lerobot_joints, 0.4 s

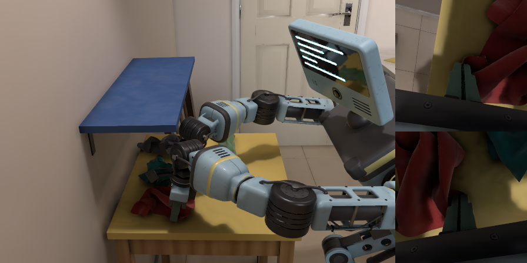R joints 141 -2 -96 49 -88 83 -129, 704 9 23, 24 1 -97, -1 -100 -1, 2. L joints 140 20 -93 65 88 -84 46, 714 136 21, 24 0 -97, 0 -100 1, 2. Torso joints 176. Base. Camera 563 1013 715, 7 -90 -44, -100 -6 -5
{"right_j1.pos": 141.4, "right_j2.pos": -2.0, "right_j3.pos": -96.1, "right_j4.pos": 48.7, "right_j5.pos": -88.0, "right_j6.pos": 83.0, "right_j7.pos": -128.5, "right_grip.pos": 2, "left_j1.pos": 139.9, "left_j2.pos": 19.7, "left_j3.pos": -92.9, "left_j4.pos": 65.5, "left_j5.pos": 88.1, "left_j6.pos": -83.9, "left_j7.pos": 46.2, "left_grip.pos": 2, "t1.pos": 175.8, "forward.pos": 0.0, "left.pos": 0.0, "turn_left.pos": 0.0}

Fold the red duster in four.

{"right_j1.pos": 146.9, "right_j2.pos": 11.7, "right_j3.pos": -97.5, "right_j4.pos": 77.7, "right_j5.pos": -94.3, "right_j6.pos": 79.6, "right_j7.pos": -108.0, "right_grip.pos": 3, "left_j1.pos": 143.5, "left_j2.pos": 27.9, "left_j3.pos": -92.8, "left_j4.pos": 87.0, "left_j5.pos": 81.1, "left_j6.pos": -82.2, "left_j7.pos": 64.7, "left_grip.pos": 3, "t1.pos": 175.8, "forward.pos": 0.0, "left.pos": 0.2, "turn_left.pos": 0.0}
